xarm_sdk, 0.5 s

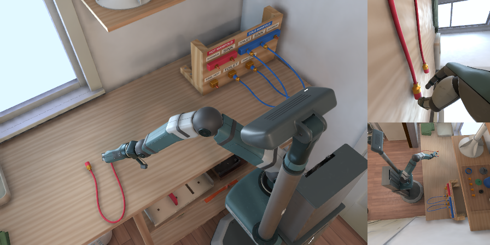R 616 458 40, 71 -1 -71, 17 97 15, 14, tips 16 27 124, 16 67 125, 6 44 74. Base. Camera -252 579 1273, 53 -31 -79, -57 -82 -5
arm.set_servo_cartesian([616.2, 458.2, 39.5, 167.9, 43.6, 161.7])
arm.set_gripper_position(123)
arm.move_thumb(15.6, 26.6, 124.5)
arm.move_index(15.5, 67.4, 125.3)
arm.move_middle(6.0, 43.6, 74.1)
base.move(0.0, 0.0, 0.0)

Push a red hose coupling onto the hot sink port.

arm.set_servo_cartesian([605.3, 466.1, 31.6, 170.9, 42.1, 164.7])
arm.move_thumb(15.6, 26.9, 124.4)
arm.move_index(15.5, 67.9, 125.0)
arm.move_middle(6.0, 43.7, 74.3)
